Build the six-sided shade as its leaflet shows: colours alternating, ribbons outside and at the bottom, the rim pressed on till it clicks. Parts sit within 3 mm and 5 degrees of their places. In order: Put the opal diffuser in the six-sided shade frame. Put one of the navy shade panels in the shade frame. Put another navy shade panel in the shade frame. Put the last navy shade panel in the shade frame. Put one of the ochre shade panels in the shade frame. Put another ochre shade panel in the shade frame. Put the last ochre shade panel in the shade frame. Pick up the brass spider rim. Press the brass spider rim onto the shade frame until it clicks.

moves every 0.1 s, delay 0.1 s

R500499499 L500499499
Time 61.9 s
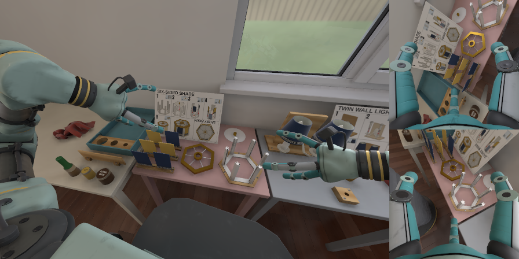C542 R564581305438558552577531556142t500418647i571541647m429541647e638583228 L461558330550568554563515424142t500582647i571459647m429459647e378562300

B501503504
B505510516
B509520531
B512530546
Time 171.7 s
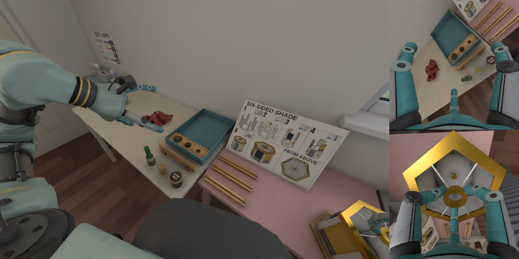C541 R632613268498600499407498464041t500474645i526514645m475515645e641553199 L461558337550568554562515423142t500582647i571459647m429459647e377562307

R499502499
hold
Ri460480473m537477474
hold
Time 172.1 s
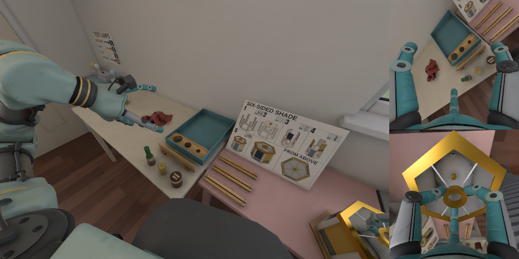C541 R632614268498600499407498464041t500474645i526514645m475515645e641554199 L460558337550568554562515423142t500582647i571459647m429459647e377562307

hold
R499502499
R499504499
R499506499
R500507499500500500500
R500509499
R500510499
R500510499t500529484i462479474m538478474
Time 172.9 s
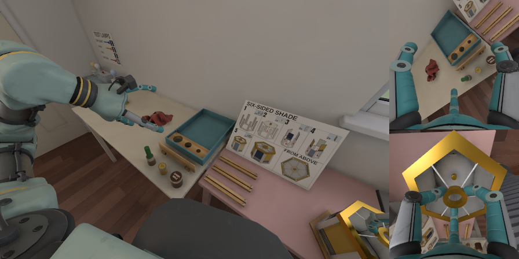C541 R633614268499600500407499464041t500474645i526514645m475515645e642554199 L461558337550568554562515423142t500582647i571459647m429459647e377562308

R500511499
hold
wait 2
R499506498
R499503498
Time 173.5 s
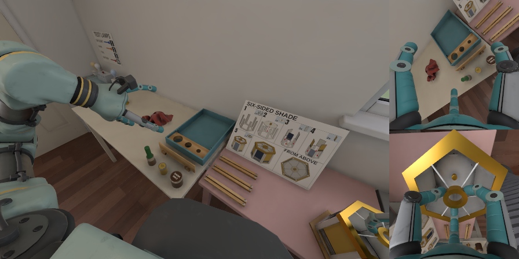C541 R633615269499600500407499464040t500474644i526514645m476515645e642554199 L461558337550568554562515423142t500582647i571459647m429459647e378562308

R499500498
R499498498
R499496499
R499495499
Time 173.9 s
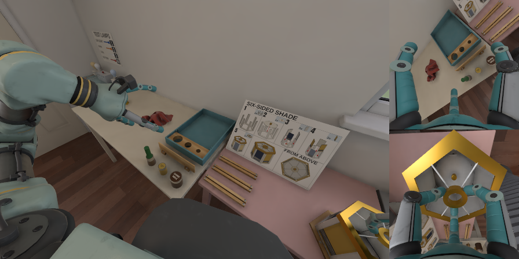C541 R632614268498600499407498464041t500474644i526514645m475515645e641554199 L461558337550568553562515423142t500582647i571459647m429459647e377562308

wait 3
R499497499
R499498499
R499499499
R499499499
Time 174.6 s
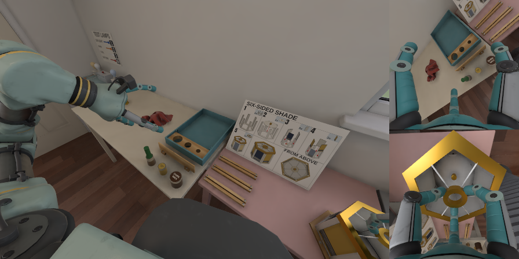C541 R632619265498600499407498464041t500474644i526514645m475515645e640558196 L461563335550568553562515423142t500582647i571459647m429459647e377567306

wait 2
Rt500523489i469483483m530482482
Rt500508497i489494496m511493496
Rt500499500i501500500m499500500
Rt500498500i501501500m499501500
Rt500498500i502501500m498501500
Rt500497500i503502500m497502500
Rt500490501i508505501m492504501
Rt500490501i506505501
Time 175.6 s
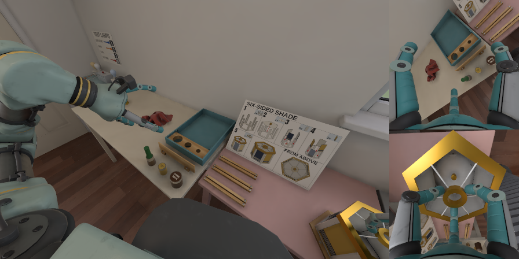C541 R632614268498600499407498464048t500470645i529515645m472517646e641554198 L461558337550568554562515423142t500582647i571459647m429459647e377562307

hold
R500497500t500496501i503502500m497502500
R500491500t500497501i503502500m498502500
R499481500m498501500
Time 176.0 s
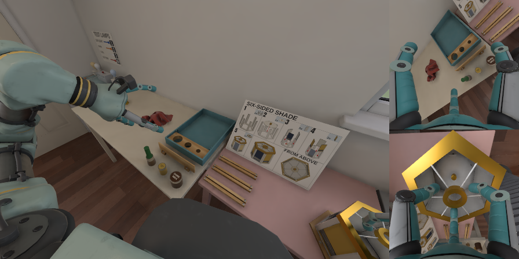C541 R632614268498600499407498464065t500460646i535520646m465520647e641554198 L461558337550568554562515423142t500582647i571459647m429459647e377562307

R499469499501500499500t500498500
R499457499502500498500t500496500i503502500m496502500
R498449498504500493500t500488500i510506500m490506500
R498445498507500488500t500485500i513507500m487508500
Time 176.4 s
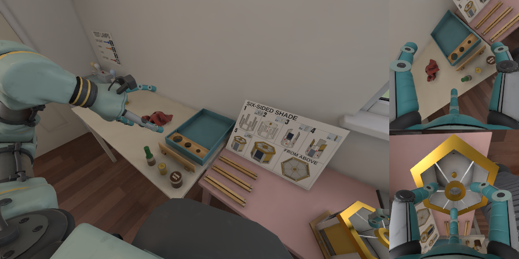C541 R632605268500600500407500464073t500455647i539522646m461522647e641552198 L461558337550568554562515423142t500582647i571459647m429459647e377562307

R497445497509500484500t500489500i510506500m490506500
R497446497510500483500
R497452497510500484500
R497459498509500486500
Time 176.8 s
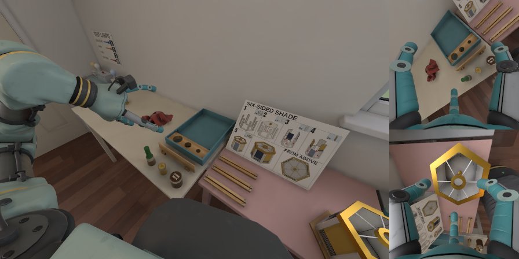C541 R632590268513599508408516464099t500442647i550529647m450529647e641551197 L460558337550568554562515423142t500582647i571459647m429459647e377562307

R498468499507500489500
R498476499505501492500
R499485499
hold
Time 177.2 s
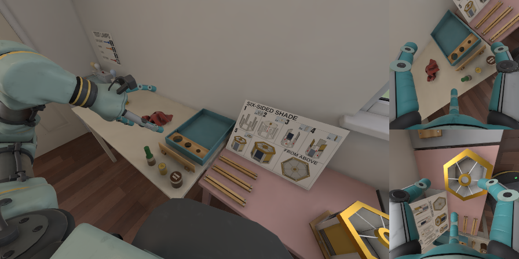C541 R632578268527595517411532467100t500442647i550529647m450529647e641549198 L461558337550568554562515423142t500582647i571459647m429459647e377562308

hold
hold
hold
hold
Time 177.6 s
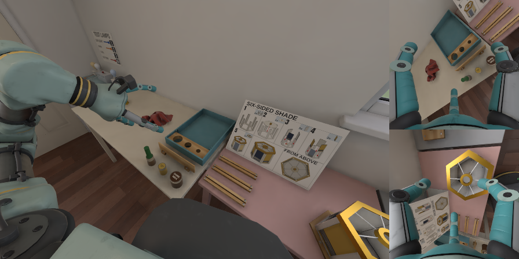C541 R632577268528594518411533467100t500442647i550529647m450529647e641549198 L461558337550568554562515423142t500582647i571459647m429459647e377562308

hold
hold
hold
hold
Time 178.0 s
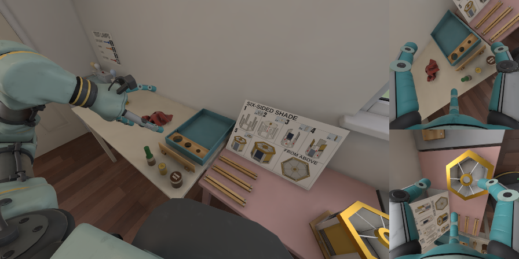C541 R632577268528594518411533467100t500442647i550529647m450529647e641549198 L461558337550568554562515423142t500582647i571459647m429459647e377562307

hold
hold
hold
hold
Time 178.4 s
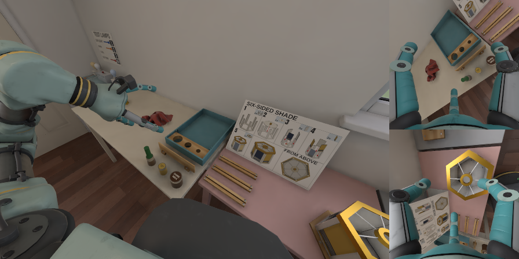C541 R632577268528594518411533467100t500442647i550529647m450529647e641549198 L461558337550568554562515423142t500582647i571459647m429459647e377562307

done
